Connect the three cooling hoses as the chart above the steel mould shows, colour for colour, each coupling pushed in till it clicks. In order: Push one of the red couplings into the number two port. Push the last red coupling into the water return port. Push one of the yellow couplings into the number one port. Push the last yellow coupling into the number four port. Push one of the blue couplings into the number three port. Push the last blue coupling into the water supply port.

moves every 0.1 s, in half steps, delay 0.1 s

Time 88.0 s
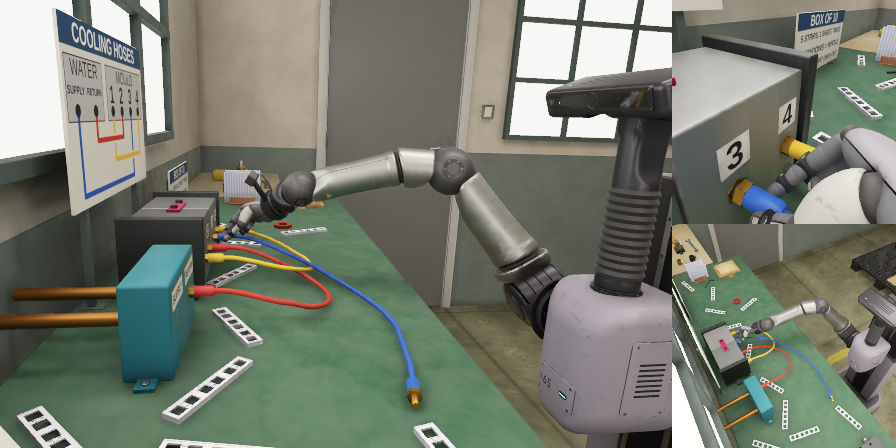C513 R444568486432570476465499594005t512525604i513547605m505538553r491536547e555528467

Rt505534482i507469480
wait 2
R494500493
R501500496
R505500498
R507498498
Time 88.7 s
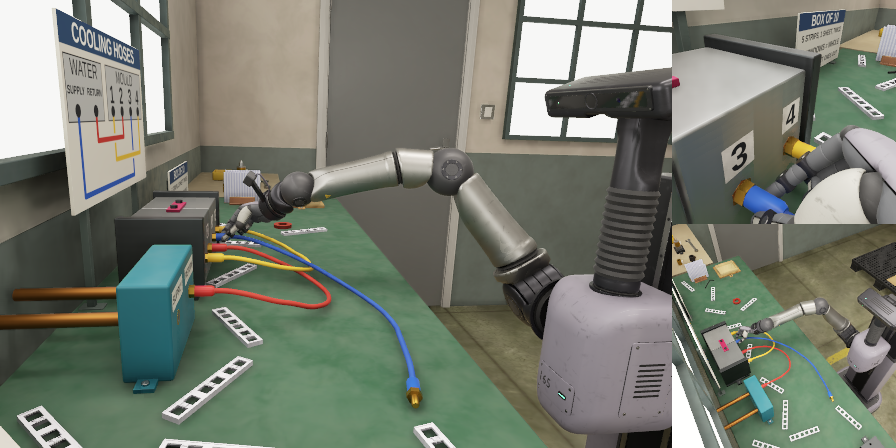C513 R444568486432570476465499594005t512526604i513548605m505538553r491536547e556527467

R507498498500500500500
hold
hold
hold
hold
Re504506525
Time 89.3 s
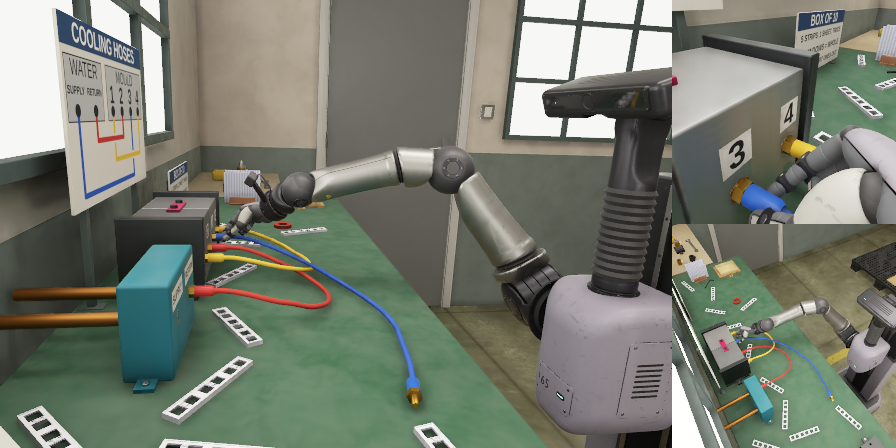C513 R444568486432570476466499594005t513526604i513548605m505538553r491536547e556527467

Re505512544
Re506520560
Re506524564
Re504530565
Re502536565
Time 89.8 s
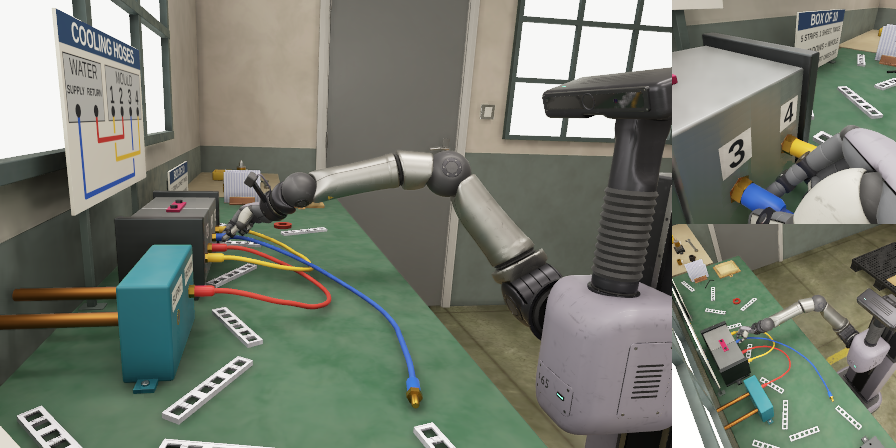C513 R444568486432570476466499594004t513526604i514548605m505538553r491536547e557529475

Rt503533484i507468480e500542564
Re497546561
Re496550558
Re493552553
Re491554548
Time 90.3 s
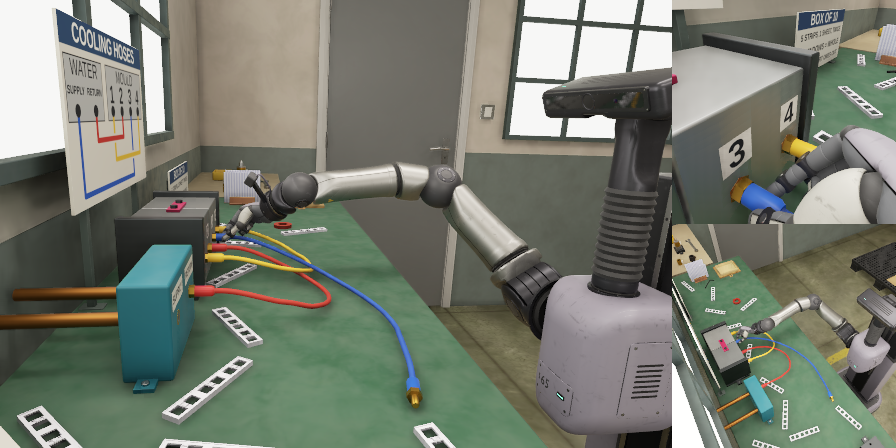C513 R444568486432570476466499594004t514526604i514548605m505538553r491536547e556539489

Re491556541
Re489556536
Re488556532
Re488556527
Rt501523491i505477489e488550521
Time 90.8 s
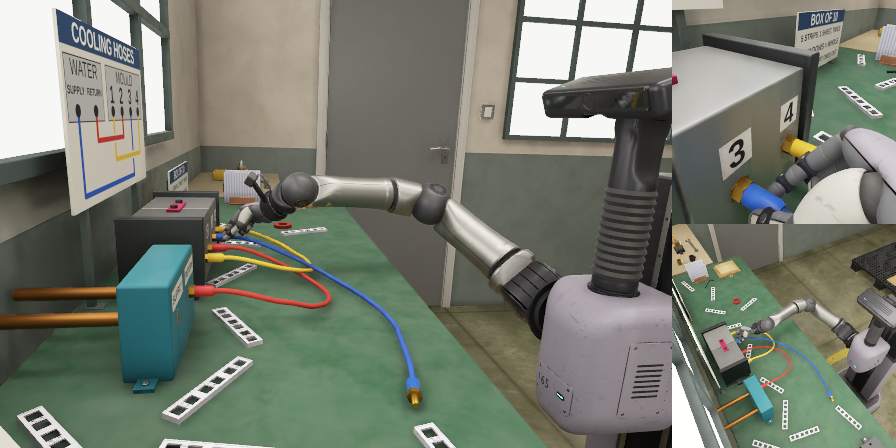C513 R444568486432570476466499594004t514526604i513548605m505538553r491536547e554550496

R504496500t500506499i501494498
R503496499t500499500i500501500
Rt500498500i500502500
R503492497502498501500t500497499i500503499
R510482497506496502500t500496499i499505499m500500501r500500501
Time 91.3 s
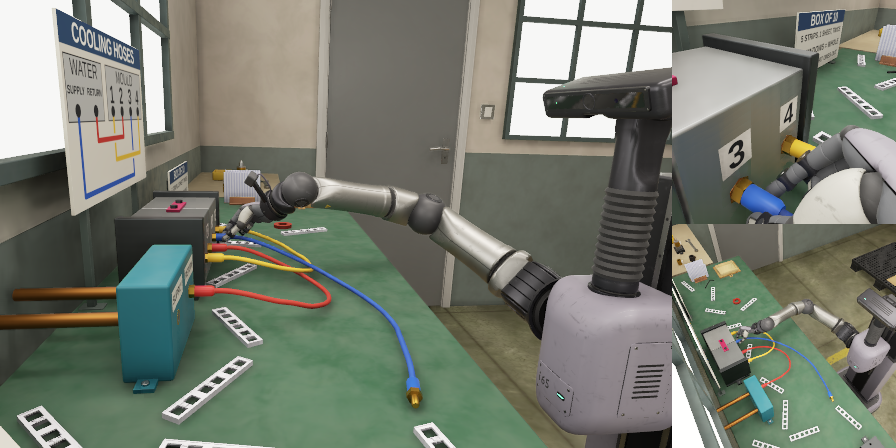C513 R444568486432570476465499594009t513523604i513551605m505538553r491536547e552554497

R518472492511492506500t500489500i500513500m500499504r500499504
R533462480517484511500t500492501m500498506r500498505
R547456466520476514500t500496500i500508500m500500504r500498506
R561458444522468517500m500500505
R573462425518462515500r500500503
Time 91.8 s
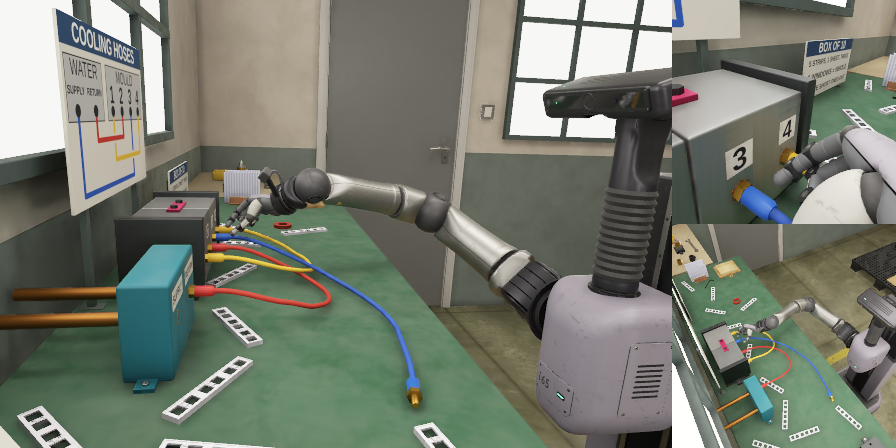C513 R451561481430567475455485588023t513514604i513564605m505537559r491534554e558554502

R582472407512458513500
R585480397508456512500m500500501
R585488393503454510500m500500501
R583492390501454509500
R584496388500454506500
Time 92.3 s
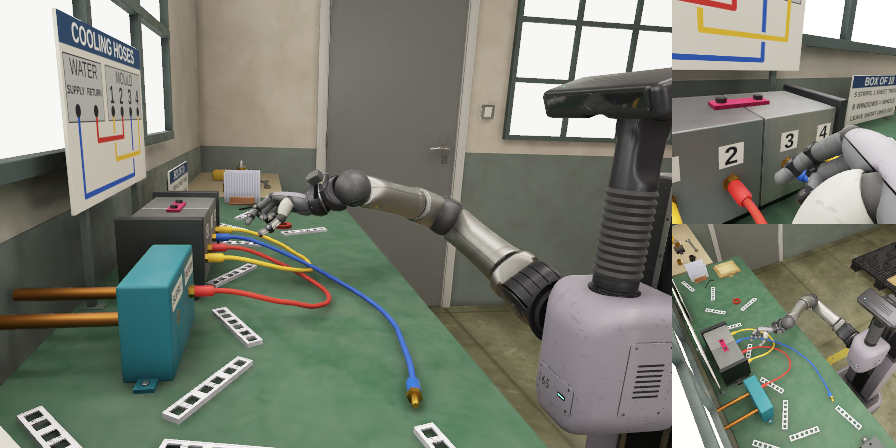C513 R466557463434564461434476572023t513515604i513564605m505537562r491534555e566557508

R584500388498456506500
R583502390497456503500
R583504390497456501500e506512507
R583506390496456500500
R583508390496456499500
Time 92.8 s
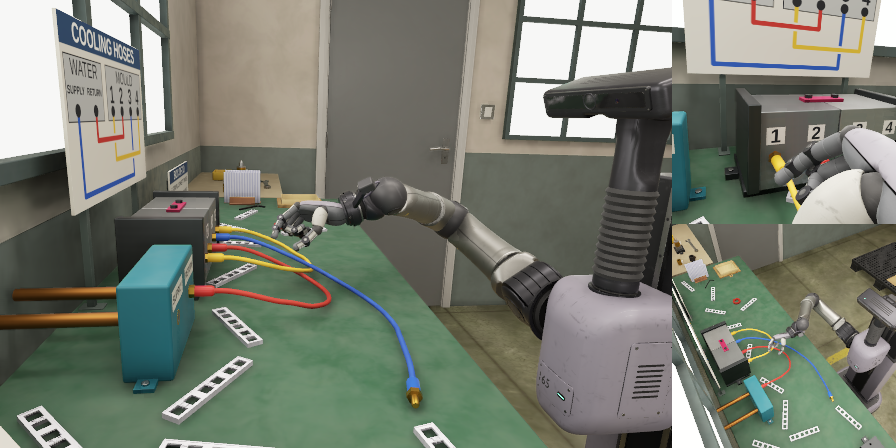C513 R485557437449561439415474546023t513515604i513564605m505537562r491534555e570561511

R583510390496458499500
R585512391497458497500
R585514393498458495500
R586516393498458495500
R586520393500460494500
